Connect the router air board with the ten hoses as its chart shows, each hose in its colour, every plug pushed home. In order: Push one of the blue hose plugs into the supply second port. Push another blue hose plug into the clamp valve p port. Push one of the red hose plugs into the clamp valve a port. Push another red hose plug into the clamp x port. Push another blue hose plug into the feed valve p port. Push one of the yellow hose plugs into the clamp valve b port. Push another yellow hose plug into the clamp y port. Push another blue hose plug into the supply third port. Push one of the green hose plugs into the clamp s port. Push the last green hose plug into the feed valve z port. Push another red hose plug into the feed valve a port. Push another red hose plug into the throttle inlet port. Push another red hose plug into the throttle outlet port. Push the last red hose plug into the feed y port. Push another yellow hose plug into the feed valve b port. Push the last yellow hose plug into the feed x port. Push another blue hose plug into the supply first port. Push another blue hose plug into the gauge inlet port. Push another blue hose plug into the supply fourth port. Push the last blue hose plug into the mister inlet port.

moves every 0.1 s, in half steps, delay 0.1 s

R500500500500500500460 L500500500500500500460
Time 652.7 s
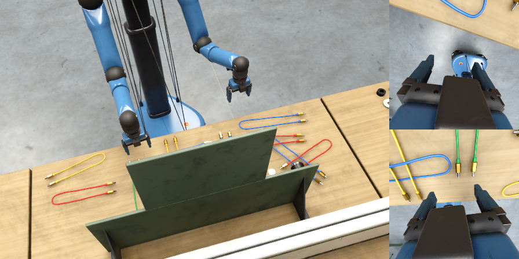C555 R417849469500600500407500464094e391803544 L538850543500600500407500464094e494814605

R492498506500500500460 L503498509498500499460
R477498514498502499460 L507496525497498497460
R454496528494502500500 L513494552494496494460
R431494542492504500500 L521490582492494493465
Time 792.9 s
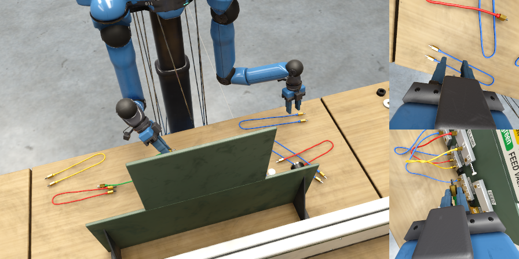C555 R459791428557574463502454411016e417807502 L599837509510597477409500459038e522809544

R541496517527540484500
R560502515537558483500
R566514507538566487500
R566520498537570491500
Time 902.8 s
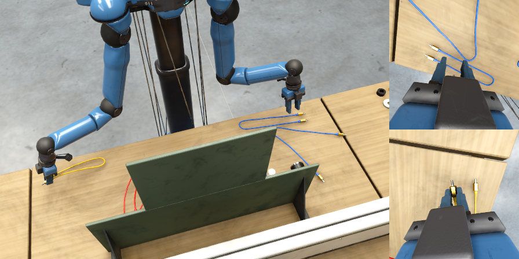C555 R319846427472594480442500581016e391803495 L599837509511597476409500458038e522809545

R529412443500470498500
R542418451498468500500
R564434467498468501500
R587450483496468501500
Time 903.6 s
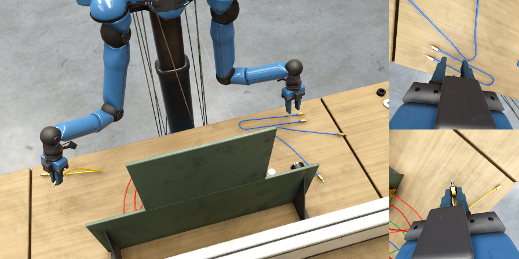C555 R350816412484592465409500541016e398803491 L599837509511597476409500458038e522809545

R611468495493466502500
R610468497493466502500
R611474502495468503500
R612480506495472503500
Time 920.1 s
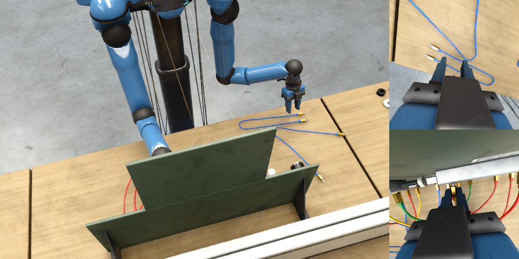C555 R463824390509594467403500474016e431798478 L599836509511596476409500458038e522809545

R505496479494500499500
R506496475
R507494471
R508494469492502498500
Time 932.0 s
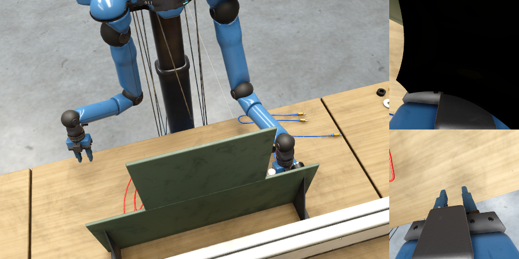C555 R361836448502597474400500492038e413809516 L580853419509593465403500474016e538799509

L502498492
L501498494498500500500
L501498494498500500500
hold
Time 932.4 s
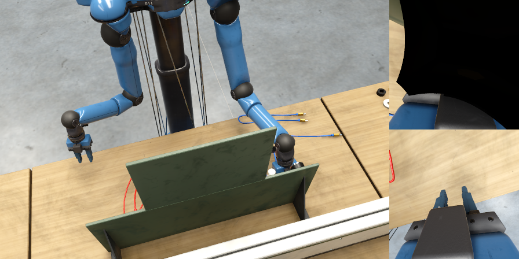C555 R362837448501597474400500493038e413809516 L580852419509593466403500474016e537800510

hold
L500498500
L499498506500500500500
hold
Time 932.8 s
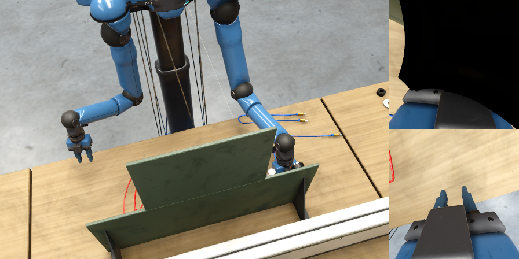C555 R362837447501597474400500493038e413809516 L580853419509593465403500475016e537800511

hold
hold
L500498502
L500498498500500500511
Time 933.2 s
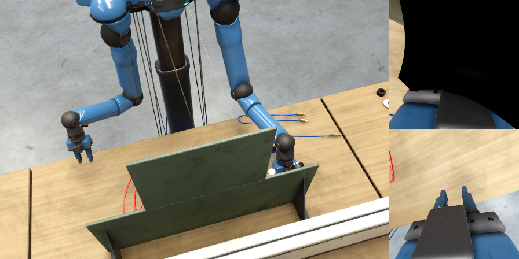C555 R362837447501597474400500493038e413809516 L580853419509593465403500475016e537800511

L501498496
hold
hold
L500500502
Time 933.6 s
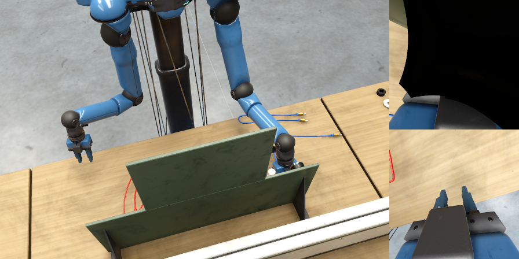C555 R362837448502597474400500492038e413809516 L580852419509593465403500474027e538800510

L499492506
L497482514
L493466527
L489450543
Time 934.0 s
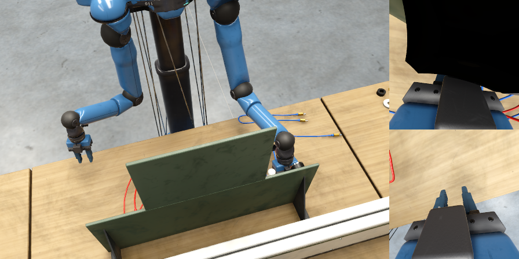C555 R362837448501597474400500492038e413809516 L580850421509593465403500474027e537800511

L490444562500496500500
L500450574502492500511
L527470579503482503500
L556492578505470505500
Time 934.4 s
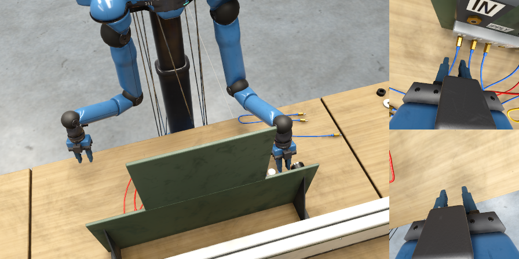C555 R361837448502597474400500492038e413809516 L579838434511593466405500470028e533804520

L580510574507460506500
L595520574507454504500
L601522573507452504500
L599522573506450501500
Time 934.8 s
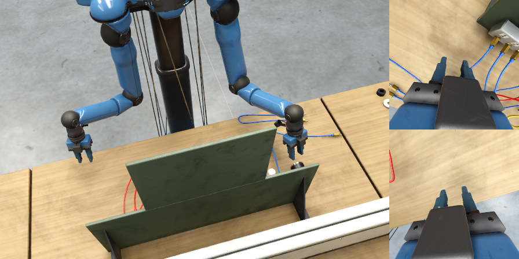C555 R362837448502597474400500492038e413809516 L597841451517595474418498442038e536805525

L599520573504450499500
L599518573502450499500
L599510571500452498500
L599502571501452496500
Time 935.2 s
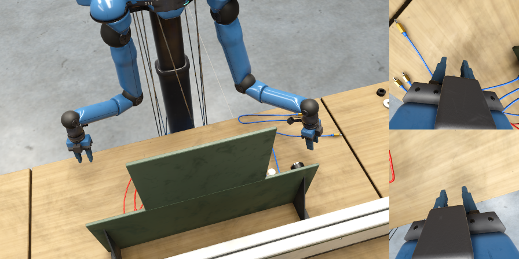C555 R361837448502597474400500492038e413809516 L619845467524596484446499416038e542803526

L599498573501450494500
L599502573500452494500
L596520568498454493500
L587538564498456491500
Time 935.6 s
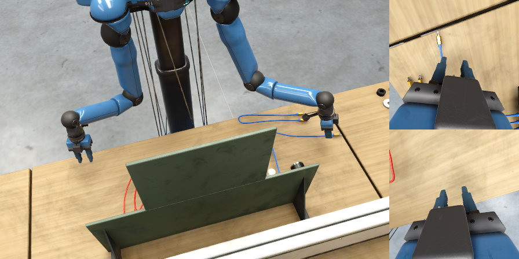C555 R362837448502597474400500492038e413809516 L641846483531595494480500402038e552800526

L566536548500468494500
L540524529499482496500
L519510513499490496500
L505504503
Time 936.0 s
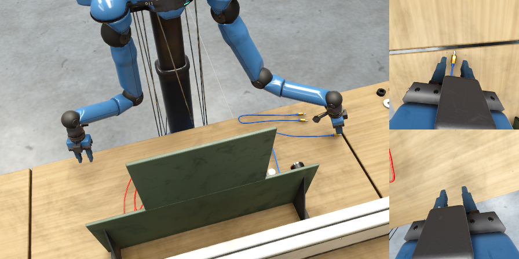C555 R362837448501597474400500492038e413809516 L653853492535594500501500400038e560797526

hold
hold
hold
hold
L498510500500500500492
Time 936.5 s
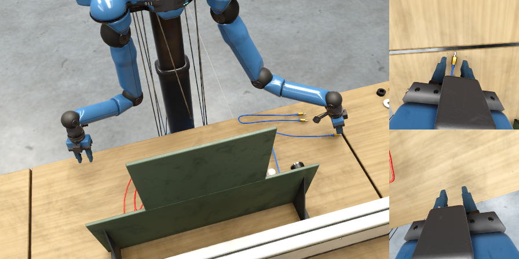C555 R361837448502597474400500492038e413809516 L654853492536593500502500400038e560797526

L497522497
L495534495
L495540495
L497540497
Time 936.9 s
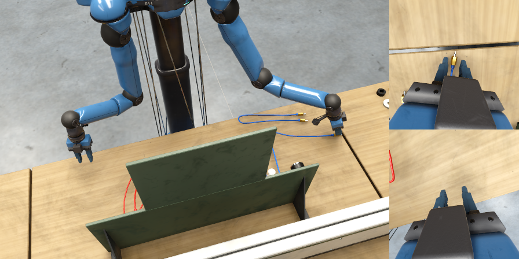C555 R362837448502597474400500492038e413809516 L653859492536593500502500400030e560797526

L498534500
L500522500
L500512500
hold
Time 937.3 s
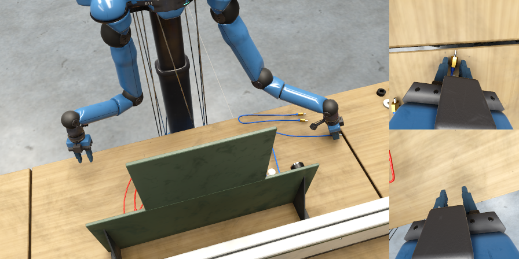C555 R362837448502597474400500492038e413809516 L652865491536593500502500400030e560796525

hold
hold
L500502500502500500471
hold
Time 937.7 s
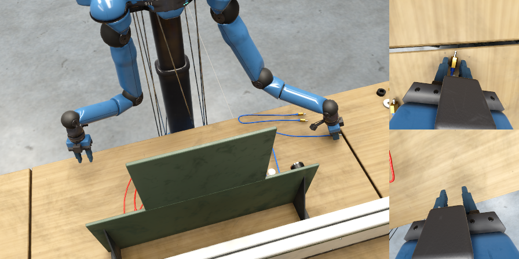C555 R362837448502597474400500492038e413809516 L652866491536593500502500400029e561796525

hold
hold
hold
L500502502
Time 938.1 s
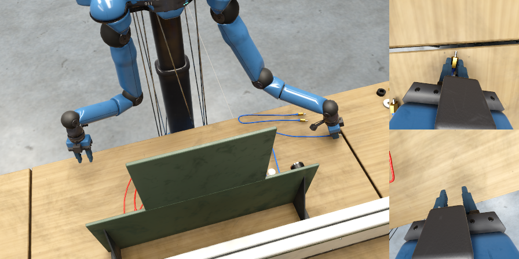C555 R361837448502597474400500493038e413809516 L652866491536593501501500400016e561796525

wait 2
L500490502
L499476498
L493454486500506500500
L483438471500516500500
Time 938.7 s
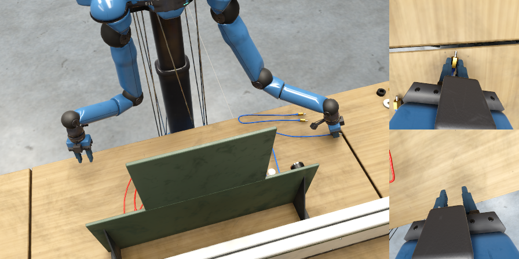C555 R362837448501597474400500492038e413809516 L652862491536593501501501400016e560796525

L467432450500528502500
L455432433500536502500
L450432423500542500500
L444434422500544500500
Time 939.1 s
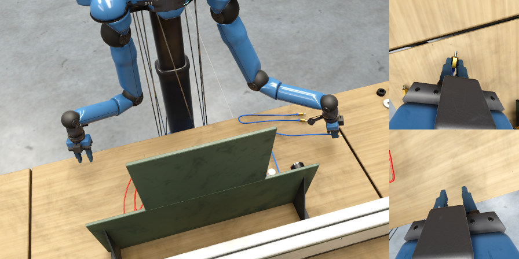C555 R362837448501597474400500493038e413809516 L644847479535593493478500402016e556798524

L432438429500544502500
L422442435501544502500
L414446441501546502500
L409448446500546502500
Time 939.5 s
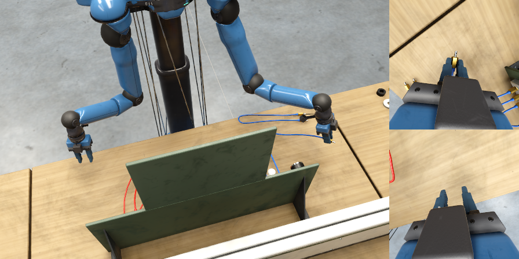C555 R362837448501597474400499493038e413809516 L629834463530594482447501415016e551800521

L406448449500544502500
L403452450500544500500
L400464454498544500500
L394476461498542500500
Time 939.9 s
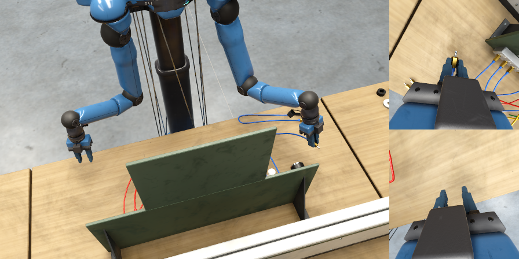C555 R362837448501597474400500493038e413809516 L608823452523593473422501437016e545801520

L389490467500538502500
L387500473501536502500
L393506473500534502500
L410506465498528500500
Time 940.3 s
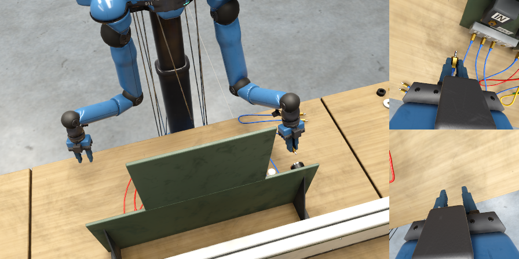C555 R362837448501597474400500493038e413809516 L584821445514594467407501462016e536804522

L447506449500520500500
L483508436500510502500
L504508435500504502500
L512508443
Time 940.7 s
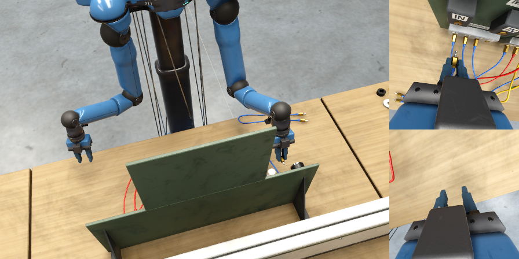C555 R361837448502597474400500493038e413809516 L574823434509593466403500474016e534803518

L511504464
L504500483
hold
L500498500
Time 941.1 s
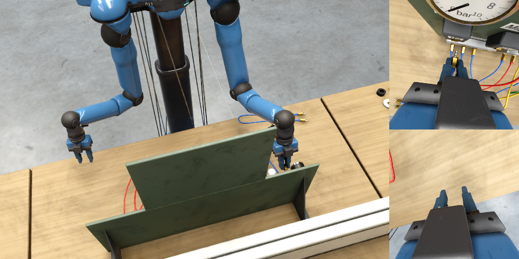C555 R362837447501597474400500492038e413809516 L576824427509593466403500475016e536801512

L500500498
hold
hold
hold
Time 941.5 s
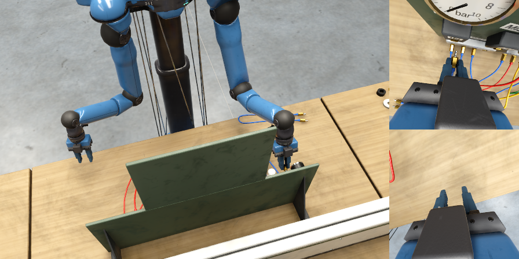C555 R362837448502597474400500492038e413809516 L576824426509593465403500474016e536801512

hold
L500498502
hold
hold
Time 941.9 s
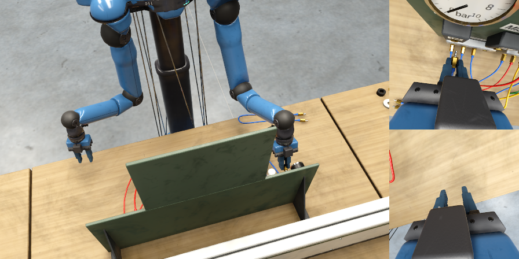C555 R362837448502597474400500492038e413809516 L576824426509593465403500474016e536801512

hold
L508500494
L513498489
L514498487
